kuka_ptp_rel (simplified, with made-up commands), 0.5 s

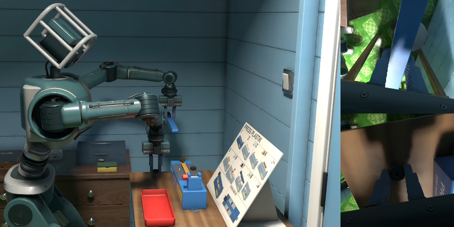R joints 95 -5 -114 80 -80 67 -13, 419 86 836, 0 0 -100, 100 7 0, 24. L joints 111 57 -115 77 103 -85 -73, 519 406 972, 0 -1 -100, 100 -1 0, 25. Torso joints 365. Base. Camera 230 -1763 1477, 13 97 -21, 99 -13 2

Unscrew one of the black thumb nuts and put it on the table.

R: PTP_REL {A1 -2.07, A2 -0.93, A3 -1.29, A4 -1.68, A5 -1.05, A6 -1.31, A7 2.67}
R: GRIP(0.0)
L: PTP_REL {A1 -0.04, A2 -0.05, A3 0.00, A4 -0.11, A5 0.03, A6 0.00, A7 -0.06}
L: GRIP(0.1)
